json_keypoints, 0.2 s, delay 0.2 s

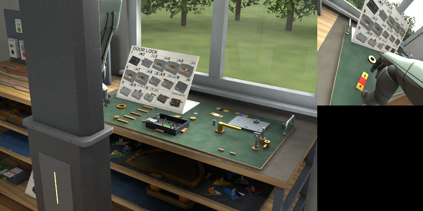R 481 438 45, 0 -1 -100, 83 -55 0, 43, tips 20 14 144, 20 99 145, 8 53 89, -13 49 79. Base. Camera -800 -758 735, 78 51 -37, 55 -83 1
{"arm": {"points": [480.4, 438.4, 165.3, 454.3, 455.2, 45.1, 506.8, 420.2, 45.4], "thumb": [19.6, 13.8, 144.2], "index": [20.0, 99.1, 145.0], "middle": [8.1, 52.8, 89.5], "ring": [-13.3, 48.7, 79.4]}, "base": [0.0, 0.0, 0.000]}

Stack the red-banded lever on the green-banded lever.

{"arm": {"points": [482.2, 439.6, 162.6, 456.2, 457.0, 42.6, 508.7, 422.0, 42.7], "thumb": [19.6, 13.7, 144.2], "index": [20.0, 98.6, 144.5], "middle": [8.1, 52.8, 89.6], "ring": [-13.3, 48.7, 79.5]}}
